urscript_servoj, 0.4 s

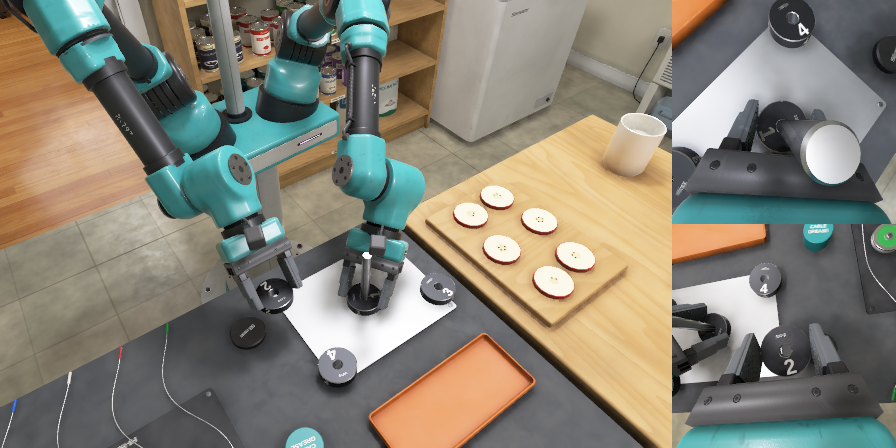R joints 15 26 117 -151 13 -50, 672 -336 82, 69 -5 -72, -7 -100 0, 59. L joints -30 61 71 19 22 128, 735 -203 23, 33 -61 -72, -89 -47 -1, 59. Camera 1078 -550 676, -54 45 -71, 64 77 0
servoj([0.2531, 0.4563, 2.0466, -2.6416, 0.2293, -0.8684]) # right
rq_move(96) # right
servoj([-0.5228, 1.0729, 1.2421, 0.3235, 0.3796, 2.2372]) # left
rq_move(95) # left

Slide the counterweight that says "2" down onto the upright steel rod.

servoj([0.2529, 0.4546, 2.0475, -2.6409, 0.2291, -0.8690]) # right
rq_move(128) # right
servoj([-0.5227, 1.0723, 1.2413, 0.3246, 0.3817, 2.2368]) # left
rq_move(60) # left
